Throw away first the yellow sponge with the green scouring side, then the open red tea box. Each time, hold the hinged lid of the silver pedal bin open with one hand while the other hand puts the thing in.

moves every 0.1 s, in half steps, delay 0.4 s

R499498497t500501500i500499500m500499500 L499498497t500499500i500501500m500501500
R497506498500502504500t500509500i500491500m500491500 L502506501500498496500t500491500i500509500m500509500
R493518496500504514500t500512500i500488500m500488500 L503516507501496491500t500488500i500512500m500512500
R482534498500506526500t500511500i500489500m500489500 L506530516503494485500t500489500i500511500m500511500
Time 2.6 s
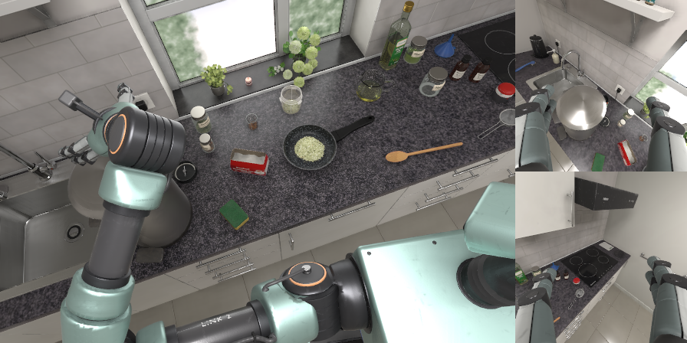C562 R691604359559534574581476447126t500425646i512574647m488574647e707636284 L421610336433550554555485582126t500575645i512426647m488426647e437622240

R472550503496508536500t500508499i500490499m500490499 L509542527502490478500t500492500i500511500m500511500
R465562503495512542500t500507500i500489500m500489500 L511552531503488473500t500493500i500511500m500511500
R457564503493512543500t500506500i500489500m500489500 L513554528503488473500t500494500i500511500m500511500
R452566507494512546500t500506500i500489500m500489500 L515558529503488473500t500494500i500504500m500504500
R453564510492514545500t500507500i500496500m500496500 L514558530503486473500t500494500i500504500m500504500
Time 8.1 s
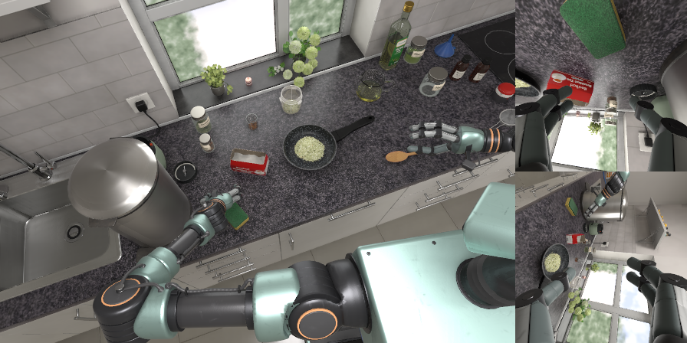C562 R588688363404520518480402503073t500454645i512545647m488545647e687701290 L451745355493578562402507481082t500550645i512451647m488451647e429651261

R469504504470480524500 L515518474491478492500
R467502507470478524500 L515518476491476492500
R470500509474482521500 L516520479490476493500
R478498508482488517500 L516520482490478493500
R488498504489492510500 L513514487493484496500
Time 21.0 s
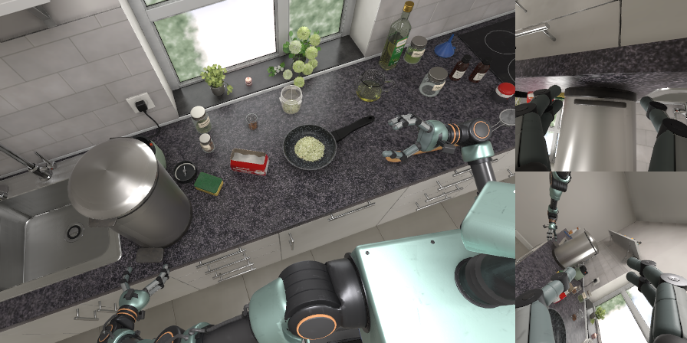C562 R575688365402484488509410543073t500454645i512545647m488545647e647723298 L382767300503553585400501503114t500566645i512435647m488435647e443687242

hold
hold
L503494499
L503494499
L503496499
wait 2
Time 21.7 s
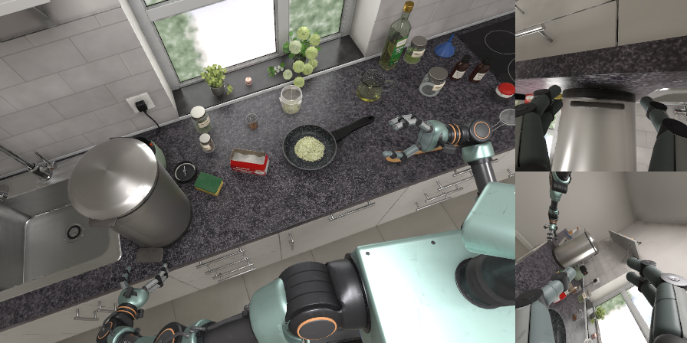C562 R575688365402484488509410543073t500454645i512545647m488545647e647723298 L382767300503553585400501503114t500566645i512435647m488435647e443687243

L505498508500502500500t500498501i500502501m500502501
L506496516499504502500t500493502i500505501m500505501
L508494529501506503500t500498500i500502500m500502500
L508494536t500495501i500504501m500504501
L507496540500502500500t500501499i500499499m500499499
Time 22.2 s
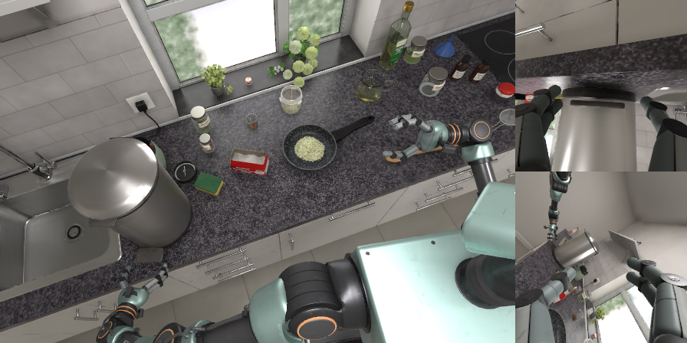C562 R575688365402484488509410543073t500454645i512545647m488545647e647723298 L382767301504553585400501504114t500566645i512436647m488435647e443687243

L508498536t500498500i500502500m500502500
L506498528t500502499i500498499m500498499
L504496517
L503496507
hold
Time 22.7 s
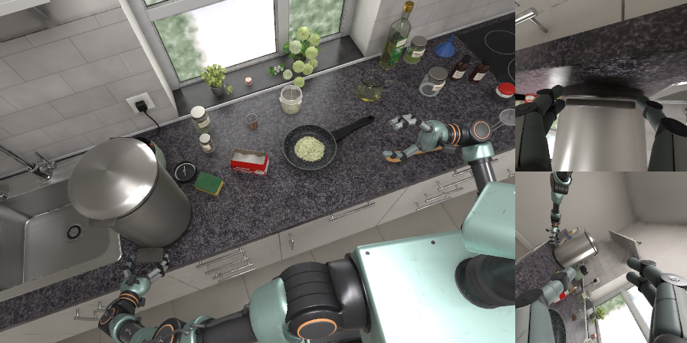C562 R575688365402484488509410543073t500454645i512545647m488545647e647723298 L384767311506553584400500507106t500562646i512439647m488439647e442688246

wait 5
L502498497
hold
hold
hold
Lt500491500i500509500m500509500
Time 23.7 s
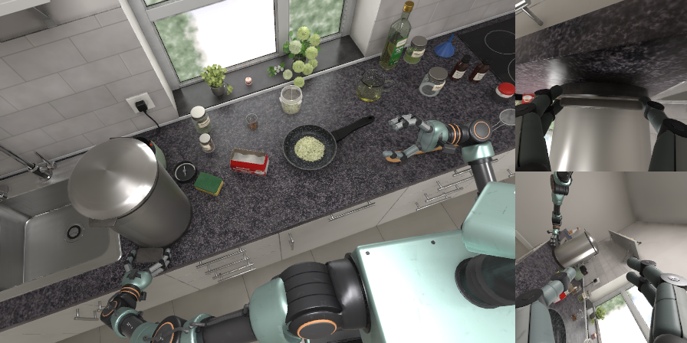C562 R575688365402484488509410543073t500454645i512545647m488545647e647723298 L384767313506553584400500507109t500563646i512438646m488438647e442688246

Lt500487500i500512500m500512500
L504496498i500512500m500512500
Lt500493500i500512500m500512500
Lt500507500i500512500m500500501
Lt500492501i500508500m500510500
Lt500475500i500515500m500521500
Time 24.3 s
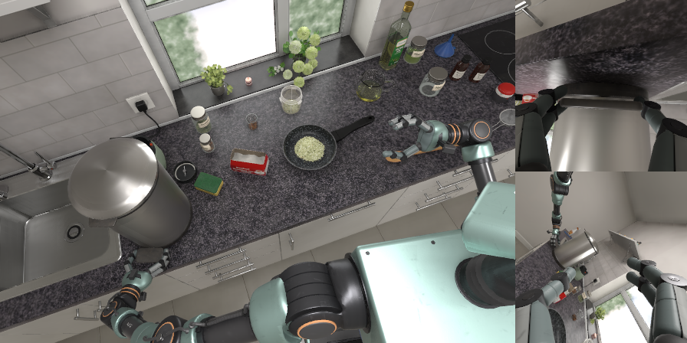C562 R575688365402484488509410543073t500454645i512545647m488545647e647723298 L384767313506553584400500507090t500554645i512448646m488447646e442688246

Lt500462496i500523497m500531497
Li500523497
Lt500459492i500528494m500537494
Lt500460493i500527495
Lm500538494
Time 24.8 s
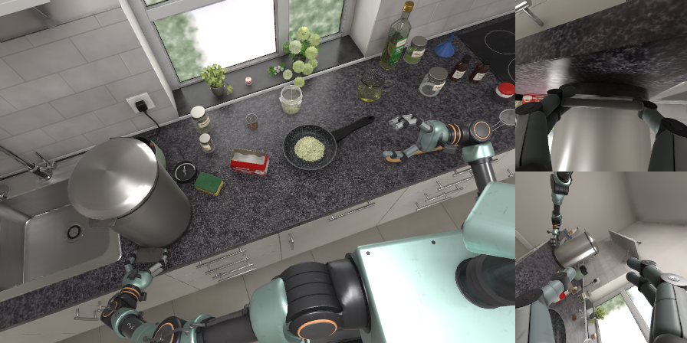C562 R575688365402484488509410543073t500454645i512545647m488545647e647723298 L384767313506554584400500507083t500554646i512458647m488449647e442688246

Li500524496
hold
hold
L504492498
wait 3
L506492494501504503500
L513492491501508503500
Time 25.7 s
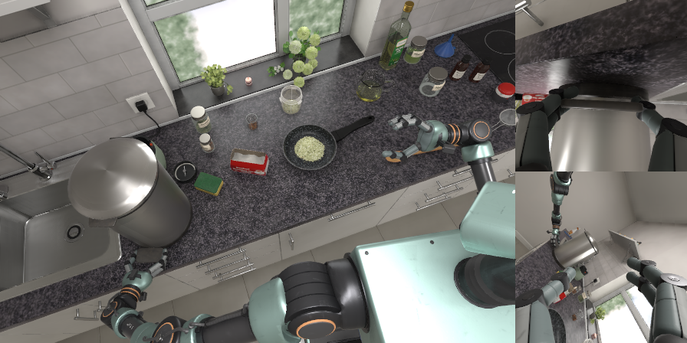C562 R575688365402484488509410543073t500454645i512545647m488545647e647723298 L384767313506553584400500507081t500553645i512461646m488449646e442688246

L522492484501514503500
L538492474501522503500
L555490466502530501500i500520497
L570490462503536499500i500516498
L582488458506532499500t500459493i500507499m500538493
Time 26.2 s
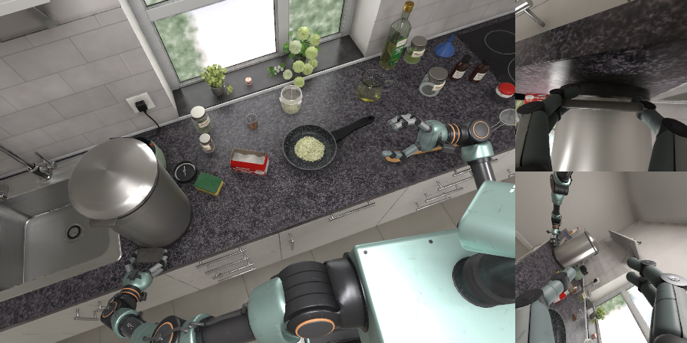C562 R575688365402484488509410543073t500454645i512545647m488545647e647723298 L385767312508553585400500510080t500553645i512463646m488450647e442688246

L591488459511528498500t500461494i500506498m500538493
L597488460518524498500
L595486466521516497500t500466496i500503500m500538495
L594488473522510495500t500471496i500499501m500538496
L591490478522508495500t500473497i500497502
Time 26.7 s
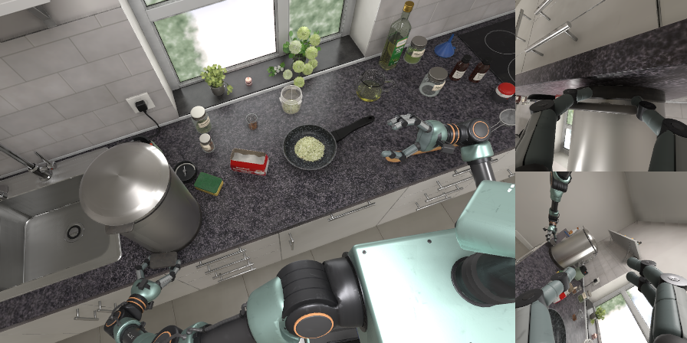C562 R575688365402484488509410543073t500454645i512545647m488545647e647723298 L401768303525549583404501529071t500550645i512480643m488446647e443684238

L591490485519506496500t500476498i500496501m500537497
L593490493517504496500t500477498i500496501m500535497
L594490501511504498500t500478498
L593492507506506502500t500477498m500539496
L592490512t500476498m500540496
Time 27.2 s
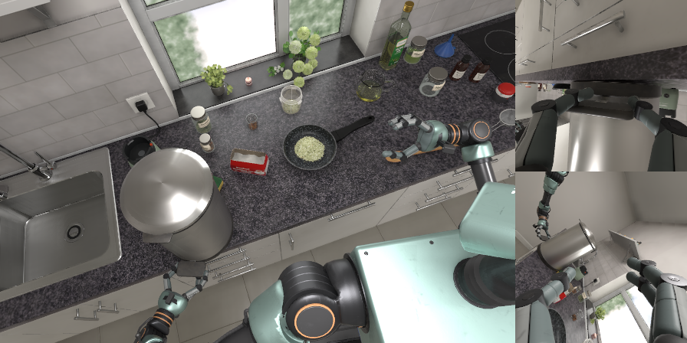C562 R575688365402484488509410543073t500454645i512545647m488545647e647723298 L424768297532533589406500534069t500548645i512481644m488443646e447682227

L592490516t500475497i500501499m500540495
L591490518
L590490520503508502500
L591490521
L589492521
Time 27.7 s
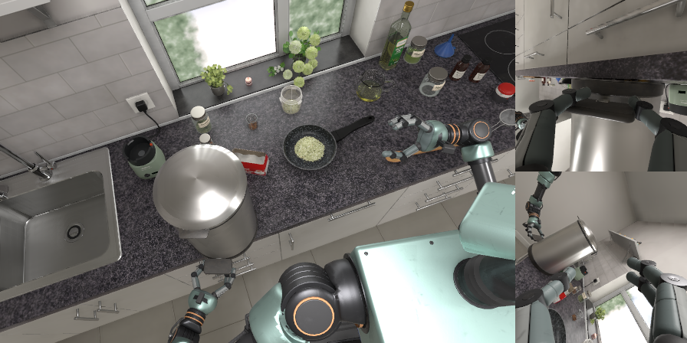C562 R575688365402484488509410543073t500454645i512545647m488545647e647723298 L448768300532528590406500533070t500548645i512478644m488445646e450679219

L591492521
L591492521t500472497i500500501m500534497
L590490520502504504500
L591490518502500504500
L591490514502494504500
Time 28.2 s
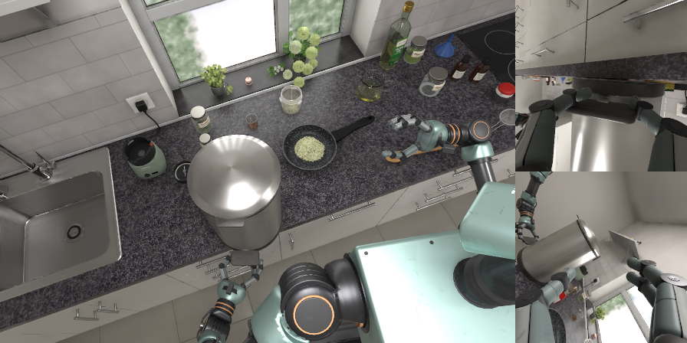C562 R575688365402484488509410543073t500454645i512545647m488545647e647723298 L470768306533528590406501534069t500548645i512479643m488445646e458683213

L591492511502490504500t500475497i500498500m500533497
L592492509502488504500
L593492510501486503500t500477497i500497500m500532497
L591492511501488503500t500477498
L581492512502492504500t500476497i500499500m500533497
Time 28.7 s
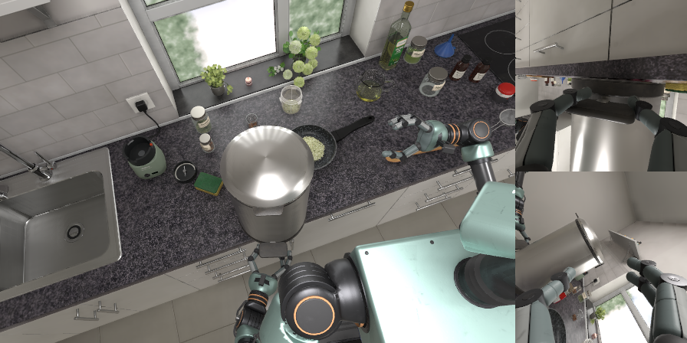C562 R575688365402484488509410543073t500454645i512545647m488545647e647723298 L491767311527528592404501528068t500547645i512479644m488445646e473690206

L569492511501494506500i500501500
L556492510t500475497
L536494507501502503500
L521494501
L510494499t500477497i500499500
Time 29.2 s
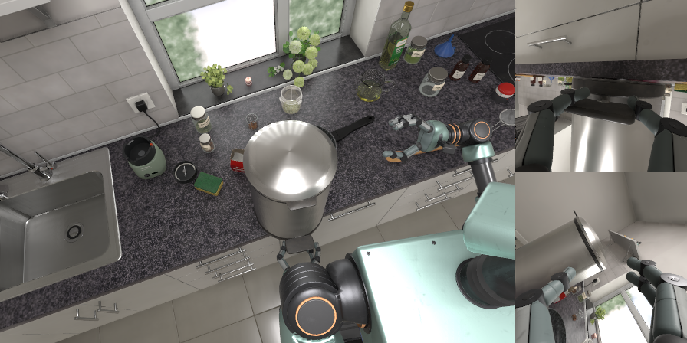C562 R575688365402484488509410543073t500454645i512545647m488545647e647723298 L513767315512528595401501512069t500547645i512476644m488445646e509697200

hold
Lt500478498m500532498
hold
L501498498500500500500
hold
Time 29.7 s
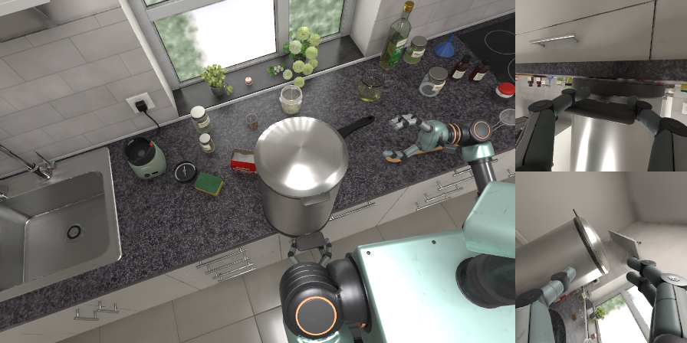C562 R575688365402484488509410543073t500454645i512545647m488545647e647723298 L520767317510528596400501510069t500546645i512477644m488445646e524697202

hold
L501494498
Lt500480498i500499500m500531498
Lt500486500i500493502m500525500
Lt500501501i500479503m500510501
